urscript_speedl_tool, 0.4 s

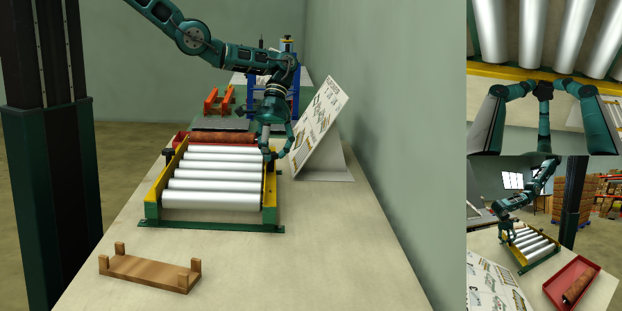R 110 419 1267, 0 100 0, 43 0 90, 34, tips 0 -25 153, 22 13 153, -22 12 152. Base. Camera 551, 0 32 95, 100 -1 0

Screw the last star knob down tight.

speedl(in_tool([0.000, 0.000, 0.000, 0.00, 0.00, 0.00]), a=5)
rq_move(180)
set_thumb([0.000, -0.019, -0.001])
set_index([0.015, 0.009, -0.001])
set_middle([-0.016, 0.011, -0.001])
set_base([0.000, 0.000, 0.000])
